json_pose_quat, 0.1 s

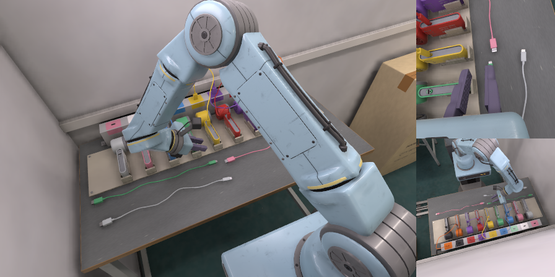R 472 149 100, 2 -78 -63, -100 -3 0, 22. Base. Camera 18 260 640, 65 -19 -73, -36 -93 -8
{"arm": {"position": [0.472, 0.149, 0.100], "rotation": [0.301, 0.646, -0.629, 0.310], "gripper": 0.022}, "base": [0.000, 0.000, 0.000]}

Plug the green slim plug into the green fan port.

{"arm": {"position": [0.459, 0.148, 0.063], "rotation": [0.306, 0.663, -0.591, 0.343]}}
